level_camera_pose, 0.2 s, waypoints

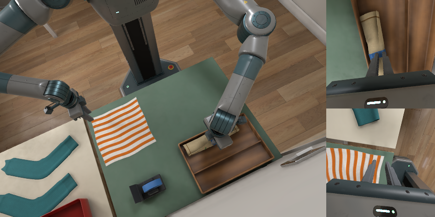R -457 865 335, 1 100 0, -42 0 91, 32. L 125 889 205, 0 100 0, 42 0 -91, 13. Base. Camera 1702, -10 92 38, 99 11 0
R386716334501600500458500591032 L531722301500600500542500409013 B500500500

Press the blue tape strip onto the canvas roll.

L530723304500600500542500409013
